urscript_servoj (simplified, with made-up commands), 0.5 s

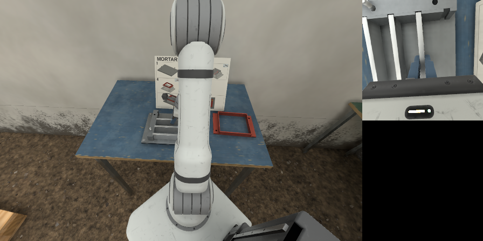R joints 41 24 128 39 33 -122, 419 -206 43, 24 25 -94, 73 -68 0, 10. Torso joints 493. Base. Head -40 50. Camera -17 100 670, 49 -42 -76, -64 -77 0
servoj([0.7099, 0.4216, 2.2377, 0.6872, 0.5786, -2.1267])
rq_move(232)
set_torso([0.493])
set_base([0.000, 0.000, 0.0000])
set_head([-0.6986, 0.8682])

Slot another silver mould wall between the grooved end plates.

servoj([0.7095, 0.4236, 2.2384, 0.6900, 0.5761, -2.1297])
rq_move(200)
set_head([-0.6956, 0.8680])
